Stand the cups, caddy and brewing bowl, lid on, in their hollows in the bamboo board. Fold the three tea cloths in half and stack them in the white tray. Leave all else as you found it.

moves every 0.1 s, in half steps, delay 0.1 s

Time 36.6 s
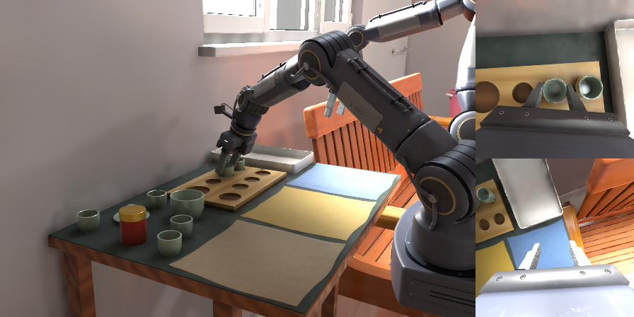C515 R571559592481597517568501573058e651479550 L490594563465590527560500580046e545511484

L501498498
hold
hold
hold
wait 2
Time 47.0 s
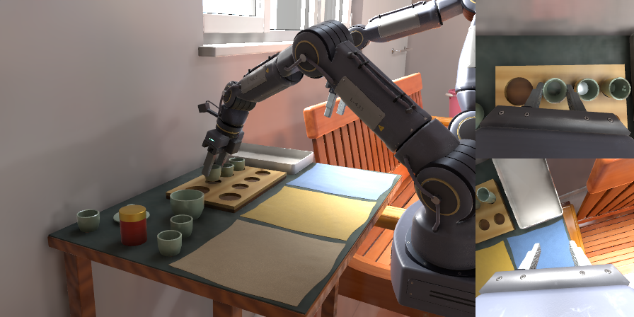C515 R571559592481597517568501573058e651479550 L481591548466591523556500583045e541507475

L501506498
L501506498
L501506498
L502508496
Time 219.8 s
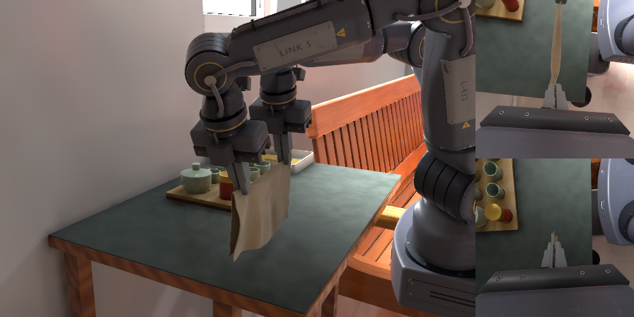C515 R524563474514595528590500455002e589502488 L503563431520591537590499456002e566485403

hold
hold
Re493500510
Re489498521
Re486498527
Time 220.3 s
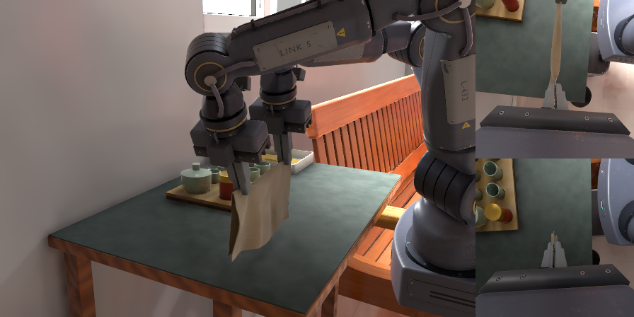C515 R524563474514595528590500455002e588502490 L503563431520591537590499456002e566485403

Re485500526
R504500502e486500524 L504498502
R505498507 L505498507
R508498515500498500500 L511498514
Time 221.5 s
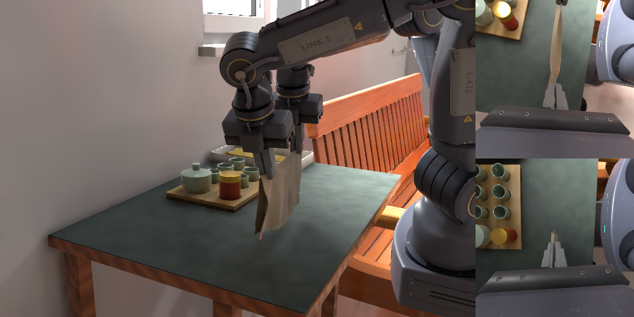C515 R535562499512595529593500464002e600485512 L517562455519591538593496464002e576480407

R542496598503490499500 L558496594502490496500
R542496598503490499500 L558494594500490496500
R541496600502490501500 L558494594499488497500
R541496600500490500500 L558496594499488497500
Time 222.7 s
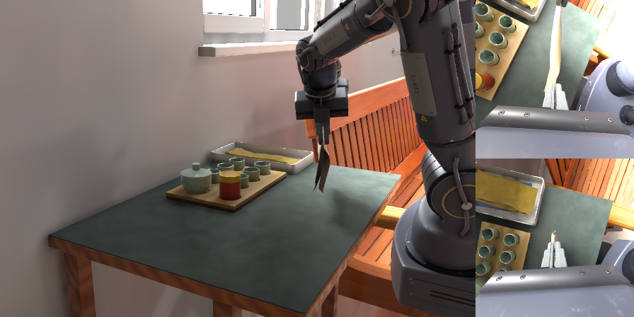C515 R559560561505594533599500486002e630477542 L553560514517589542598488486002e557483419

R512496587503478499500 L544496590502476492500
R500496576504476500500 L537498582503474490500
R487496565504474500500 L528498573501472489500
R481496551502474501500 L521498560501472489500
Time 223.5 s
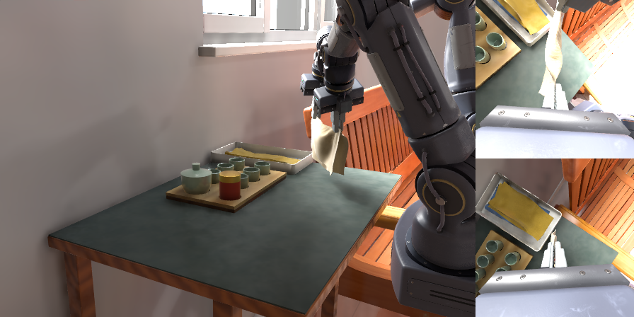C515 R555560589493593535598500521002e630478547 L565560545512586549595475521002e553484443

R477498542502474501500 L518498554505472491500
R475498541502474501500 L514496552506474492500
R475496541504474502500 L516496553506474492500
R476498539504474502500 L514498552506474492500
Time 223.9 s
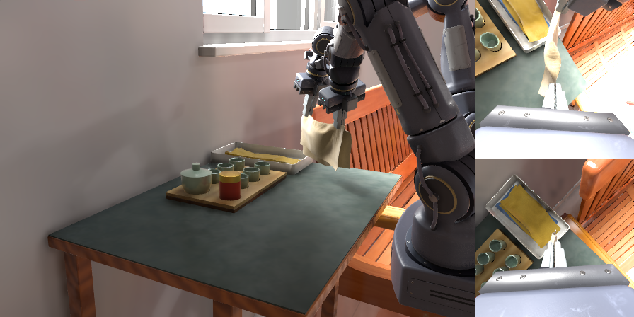C515 R550560598486593534592500539002e627480550 L568559557508584554587468537002e557484453

R476498539504474502500 L516498553506472492500
R475498541502474501500 L513498554508474493500
R471496539502476501500 L509496554508474493500
R468498537504476502500 L503498555508474493500
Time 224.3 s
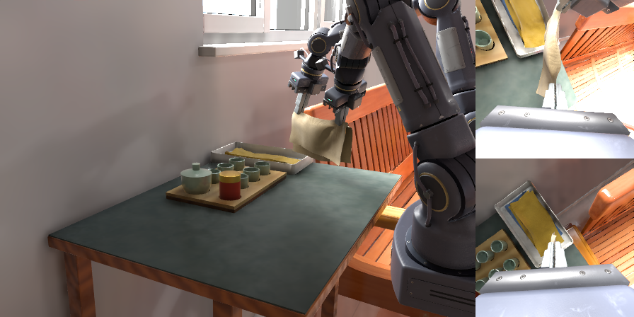C515 R545560607479592532583500556002e623482554 L571559568502581558577462552002e563485462

R465498534503476504500 L496498552508476493500
R462498535503476504500 L491498554511476492500
R458498530504478502500 L484500553511478492500
R456498529504480502500 L480500553510478494500
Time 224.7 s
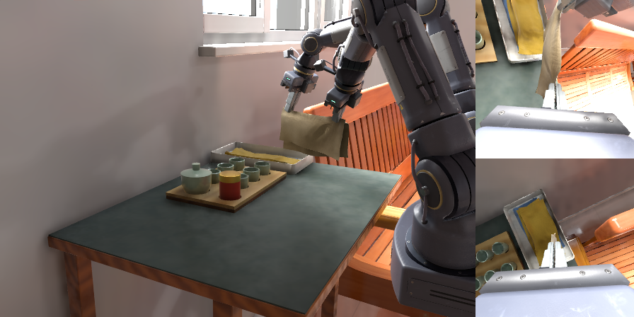C515 R537560615472591530573500569002e618486559 L569559580495578563564454562002e568487471

R452498529503480504500 L476500553510478494500
R453498530503480504500 L474498552510480494500e508522542
R452498527501480503500 L473498554512480495500e506524541
R451500527501480503500 L471498553512478495500
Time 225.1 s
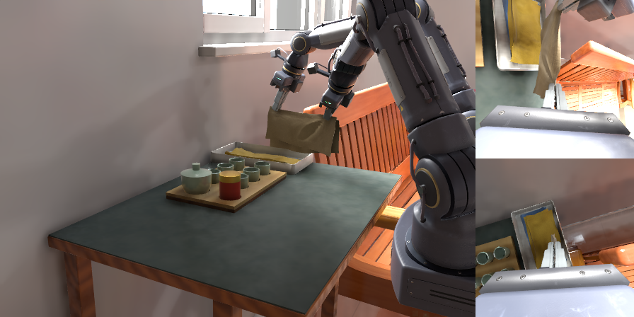C515 R527560621466590527562500579002e611492565 L564559592489574567552447567002e570491480

R448502532503482504500 L467502555511480496500
R443502536503484504500 L459504558511482496500
R441506537502488501500 L455506553508486497500
R443508536502490501500 L454506546505490498500
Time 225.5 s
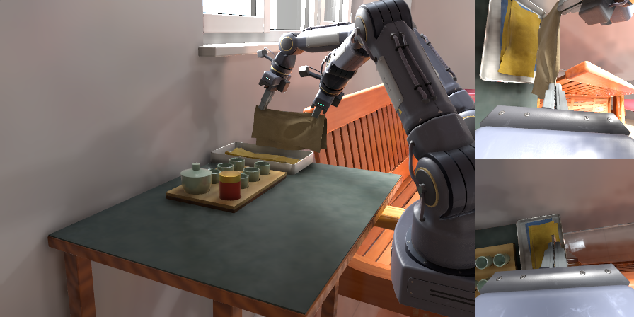C515 R515561629462590523551500586002e600503572 L556560605482569570540440569002e571498489

R450508533 L456508538
R460504527501496503500 L463506533503498499500
R470502519 L474504520503498499500
R483500512 L486502511
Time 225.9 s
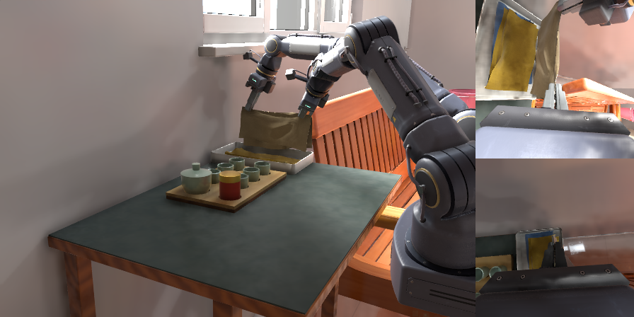C515 R505563636461589521547500588002e590517576 L547562613480568570537439570002e568506495

R492498503502500501500
R498498499
L501496498
hold
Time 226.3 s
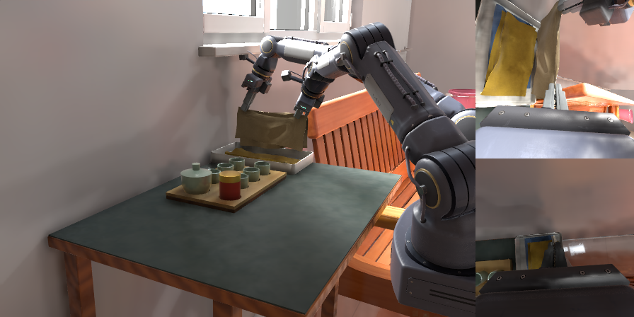C515 R504563637460589521547500588002e588520576 L546563614480568571537439570002e568507496

L502498496
hold
hold
hold
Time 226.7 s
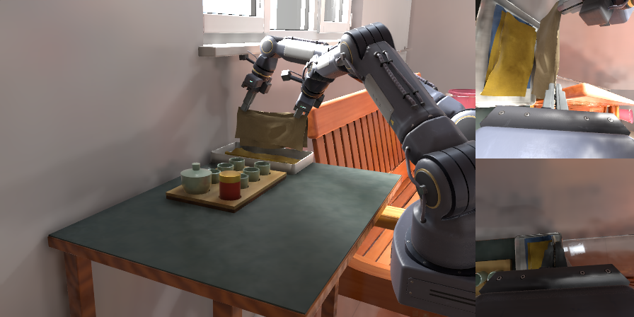C515 R504563637460589521547500588002e588520576 L546563614480568571537439570002e568507496

hold
hold
R502502496 L502502496
R500508496 L500508496
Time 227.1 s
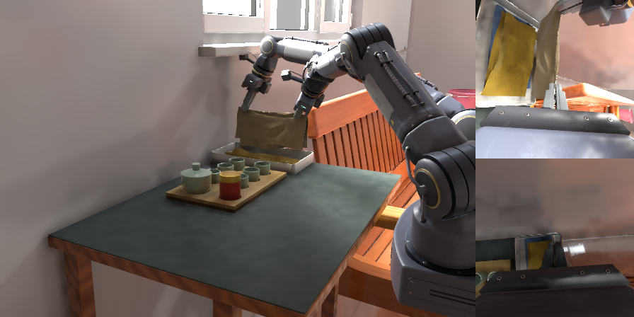C515 R504563637460589521547500588002e588520576 L546563614480568571537439570002e568507496

R500516496 L500518496
R500524496 L497524496499500502500
R501528494 L497528496
R501528494 L498530495
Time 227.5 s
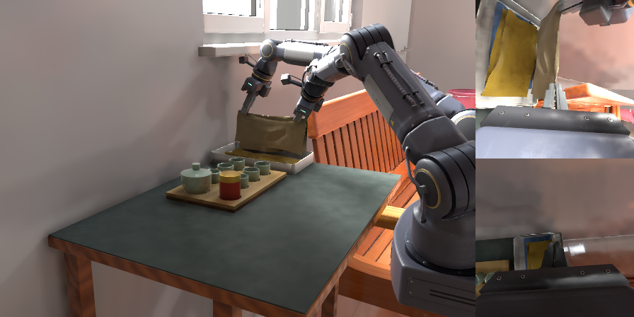C515 R503567637460589521547500588002e589519576 L546567614479568570538439570002e568508497

R499522488502500501500 L496526489497500501500
R496518482503500499500 L493520483
R491510478505498498500 L491512478497498501500
R488508476505498498500 L488508476497498501500
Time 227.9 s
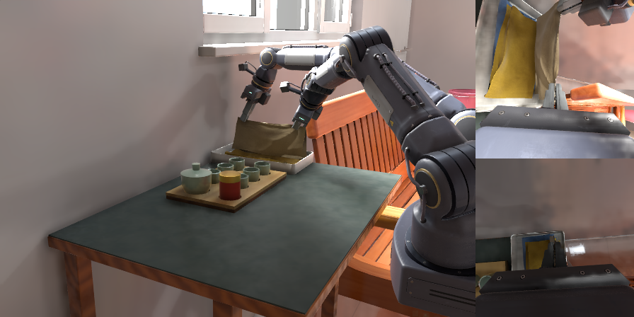C515 R503572634461589523547499588002e589517575 L545572612479569569538441571002e567508497

R490506475505500498500 L489506477495500502500
R490506475504500497500 L488504476495500502500
R490508475504500496500 L490506475495500502500
R488510476506500496500 L490510475496500503500
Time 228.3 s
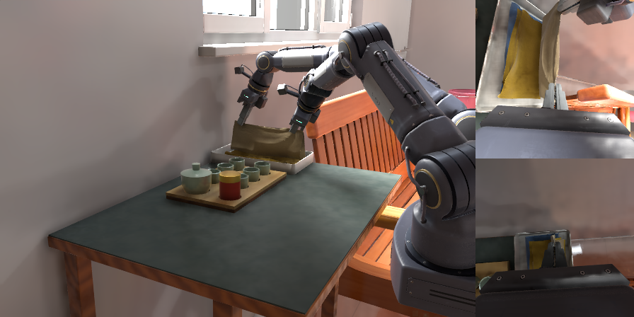C515 R500574630462589525547495588002e588515572 L542574607478571567538443573002e566506494

R489514474 L490514475494500504500
R491514478505500498500 L489514477494500504500
R491516478506500496500 L491518478494500504500
R489520477506500496500 L489520477494500504500
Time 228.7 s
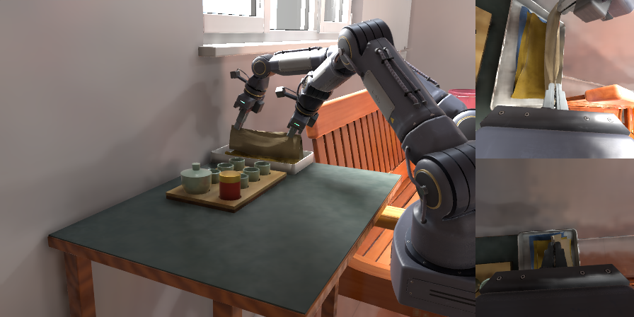C515 R498577626464589529547490588002e586514568 L540577603476573564540447575002e566505493

R489520477505500498500 L490520479493500505500
R492520480505500498500 L490520479493500505500
R492518480505500498500 L493520478492500503500
R491520478504500496500 L491522478492500503500
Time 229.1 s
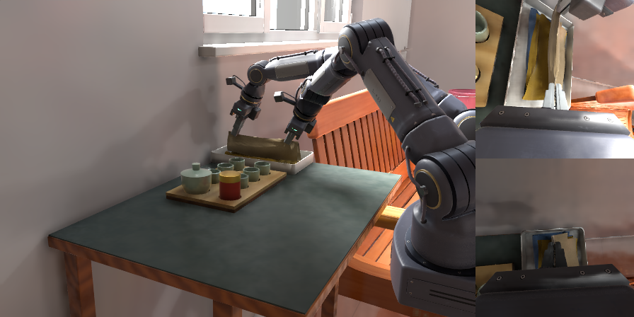C515 R496582621466588532547486587002e583514565 L538582599474575560542453578002e566505493

R491520478504500496500 L488520478494500504500
R490520479505500498500 L490522479493500505500
R491520482505500498500 L492520480493500505500
R492520480505500498500 L494520481494500504500
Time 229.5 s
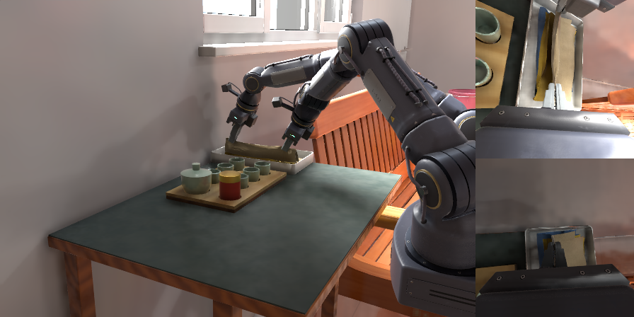C515 R493587618467588535547482587002e580515562 L535587595472578556543458580002e566505494

R492518480505500498500 L493516483494498504500
R493516483505500498500 L493516483494498504500
R494516486505500498500 L495514484494500504500
R494514486505500498500 L494514486495500502500
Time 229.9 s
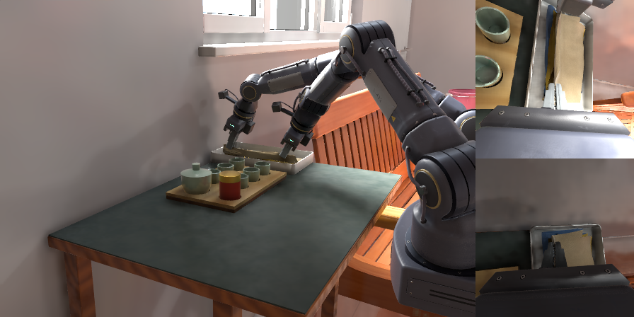C515 R492591614469587539546478586002e578517559 L534591592469580552543463582002e567505494

R496512489504500497500 L495510488496500503500e489506499
R497508492 L496506491496500503500e491506500
L499502493
hold
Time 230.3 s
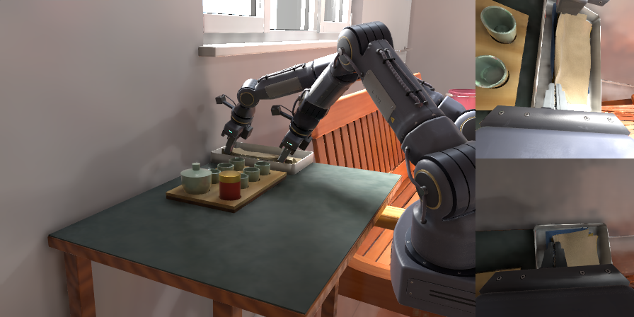C515 R491594612470587540546476586002e576518558 L532593590468581550544466583002e566506494

R502498496
hold
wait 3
R500498496 L500498496
hold
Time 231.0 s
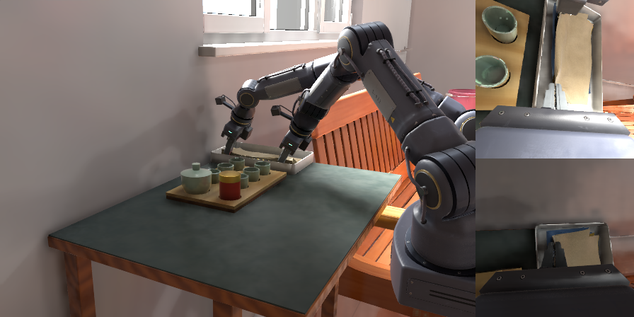C515 R490594612470587540546476586002e576518558 L533593590468581550544466583002e566506494

R500498496503500499500
hold
hold
R503498499
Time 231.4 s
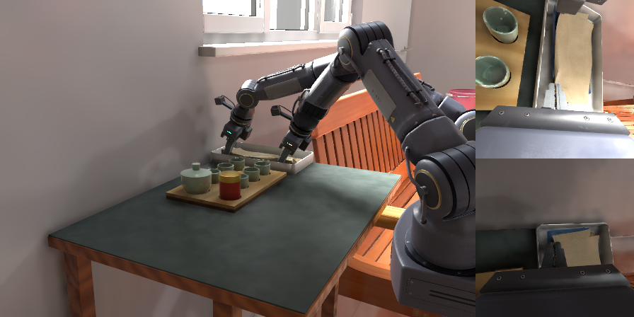C515 R490594612470586541546475585002e576518557 L532593589468581550544466583002e566506494

R503498499500500500520 L501498498500500500520
hold
hold
hold
hold
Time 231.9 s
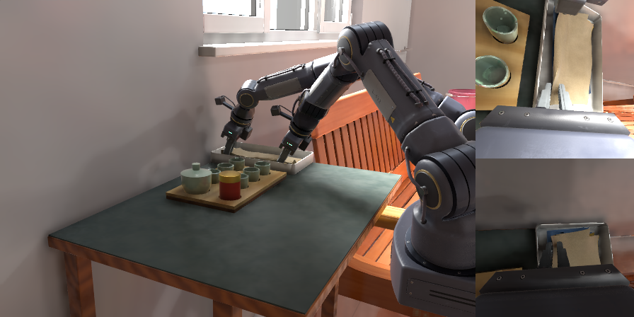C515 R491594612470586541546475585022e576518557 L532593589468581550544466583022e566506494

hold
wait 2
R503492495 L503494495
R504488493 L505490491
R507480490 L508482488
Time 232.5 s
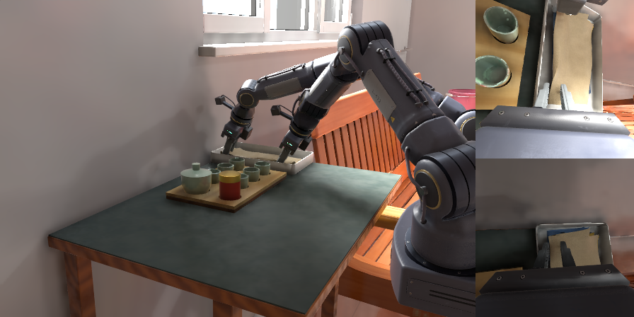C515 R491593611470586541546475585022e576517557 L533592589468581550544466583022e566505494

R508476488 L510478485
R509472487 L510476485
R510474485 L511476483502500501503
R514470485497500501500 L514472482
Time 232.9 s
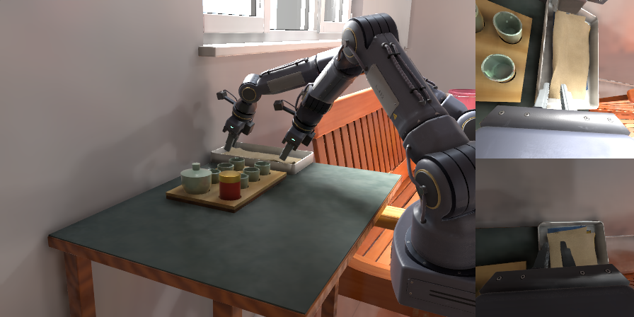C515 R492588609470586541546475585022e579512555 L535588586468580550544466583022e568501491

R519466480497500501505 L518464478500500500505
R523460480500500500500 L523462476
R525458477501500498507 L528462476
R526462480500500500500 L524464479
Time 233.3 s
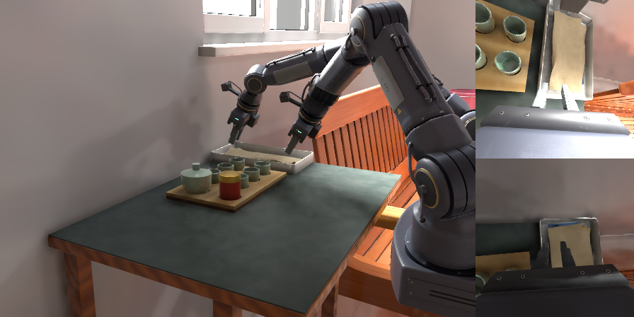C515 R497580605470587540546476586029e584505553 L539581582468580550544466583027e571495485

R521468481 L521468481500500500503
R515476488 L514478485
R509484491 L511486492
R504492496 L504494496
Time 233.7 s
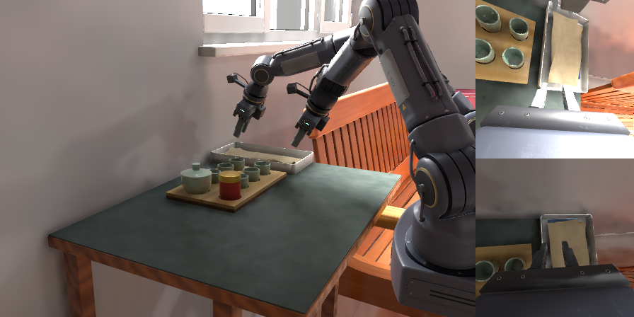C515 R500575603470587540546476586029e587500552 L543576579468580550544466583030e573491481

L502496496
hold
hold
R506496496500500500503 L500496491
R513494493498500499507 L497494483498500499506
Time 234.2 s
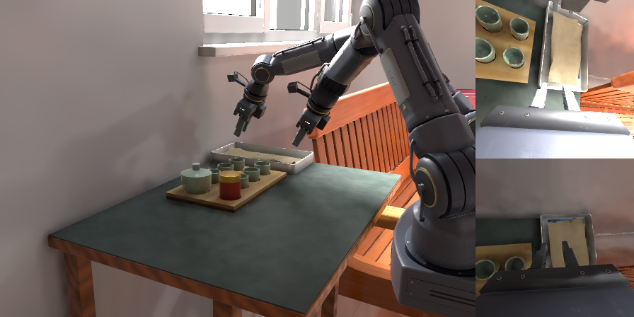C515 R501575603470587540546476586029e588500552 L543576578468581550544466583030e573491481

R522490487 L496490469496500498500
R530486481496500498509 L493488456493500496513
R542480474493500496500 L491482439491500495500
R551478470491500495509 L488480427490502493522
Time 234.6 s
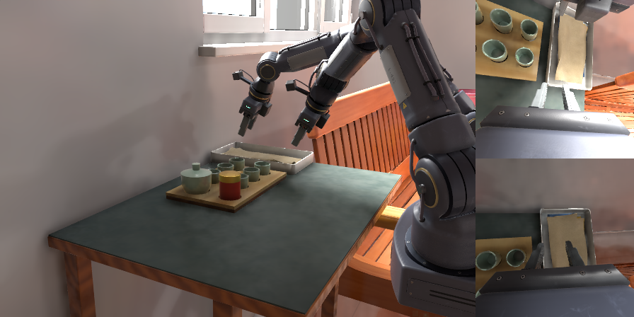C515 R507573599471588537546479586043e593495551 L541573570470583546543469584039e571488474

R560474465492500494500 L484476413488502494500
R564472463492500494509 L483474406486502493509
R566472464489502495500 L484474407486502493500
R566474462489502495509 L483474406486500493509
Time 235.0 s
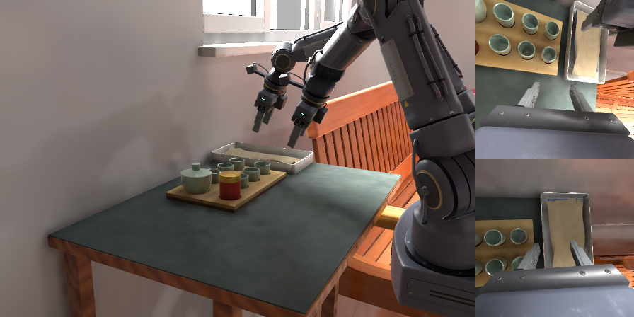C515 R519568592475591532545482587061e604487550 L538568551475589539543474586061e566482459

R566472462489500495500 L482474403485500495500
R566472462489500495509 L484474404485502495509
R566472462488502496500 L484474404485502495500
R566474462489502495508 L482474403483502494508
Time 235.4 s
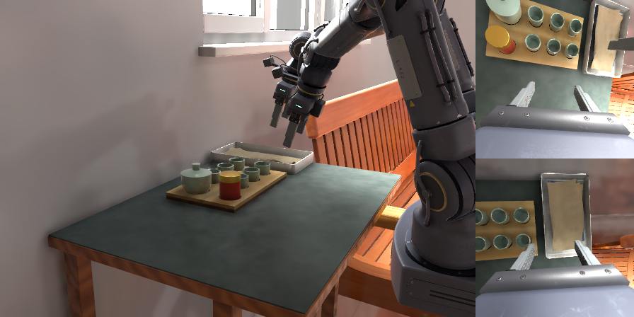C515 R533562585478594525545488588079e618481549 L534563531479593530543482588079e566479444

R566472464489502495500 L482474403483502494500
R566472464489502495509 L483474406485504495509
R568472463489502495500 L484472404485504495500
R566472462488502496508 L484472404485504495508
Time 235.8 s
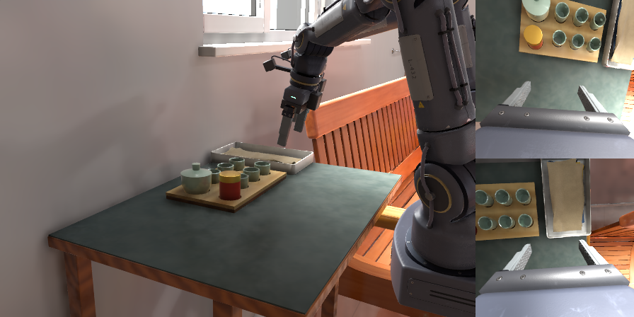C515 R547556577481597518546493588096e631478548 L530558511484597520545490589096e568478431

R563474465488502496500 L483474410485502495500
R557476468489502495504 L483478418484502496504
R547480474491500495500 L487482433487502498500
R537484481495500497500 L490484448490502497500
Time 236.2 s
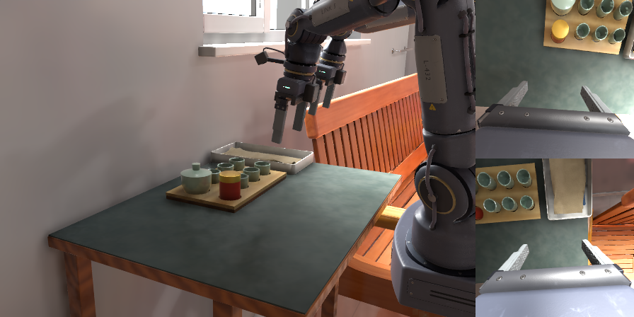C515 R559552571484598511547498588108e643478548 L526553495487599510547497588108e571478422

R525490486496502498500 L494488463494502499500
R516494490 L497492479496502500500
R507496495498500499500 L499498488
L500498496
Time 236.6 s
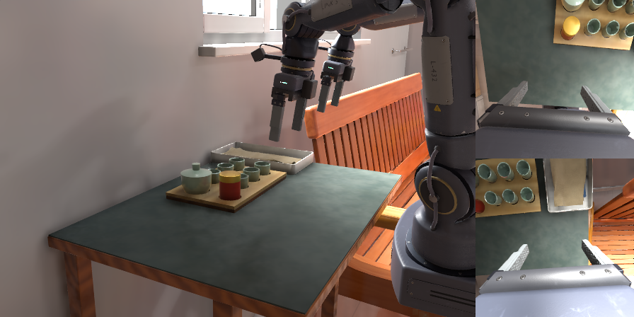C515 R562550569485598509547499588108e646478548 L525552489488599507548500588108e572478420

hold
R503500499
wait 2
R502498501 L502500501
R502500501
hold
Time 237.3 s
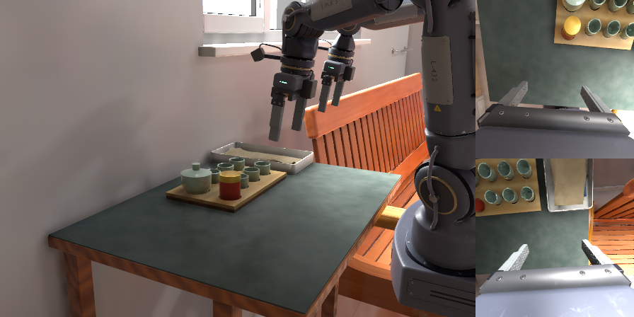C515 R562550569485598509547499588108e647478548 L525552489488599507548500588108e572478420

hold
hold
hold
hold
